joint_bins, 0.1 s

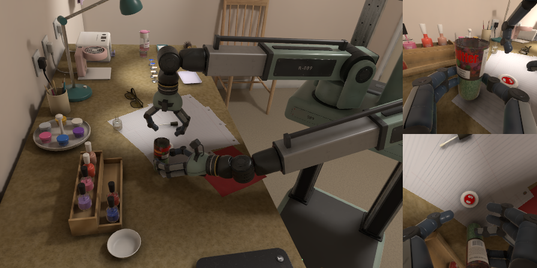R joints 44 91 152 0 -91 -160, 460 -571 72, 1 0 -100, -43 90 -1, 54, tips 0 -36 134, 12 35 135, -12 35 135. L joints -45 72 244 95 -31 -13, 547 -513 44, 22 -95 -22, -97 -22 0, 39, tips 0 28 145, 12 -28 146, -12 -27 146. Torso joints 544. Camera 1099 -67 656, -70 -41 -58, -55 83 8

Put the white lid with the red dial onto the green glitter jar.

128 126 128 128 130 128 112 128 128 128 128 128 128 128 128 128 128 128 128 128 128 128 49 128 128 128 128 128 128 128 128 128 128
